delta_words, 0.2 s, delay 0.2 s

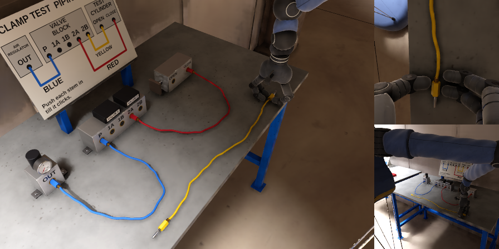R 301 806 885, 0 100 0, -80 0 60, 20, tips 0 -22 157, 15 21 159, -15 20 159. Base. Camera 807, 0 73 69, 100 1 0

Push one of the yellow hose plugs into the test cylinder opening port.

R right 1 up 3 tipaway 0 close 20t500518492i500484494m500484494 B500500500
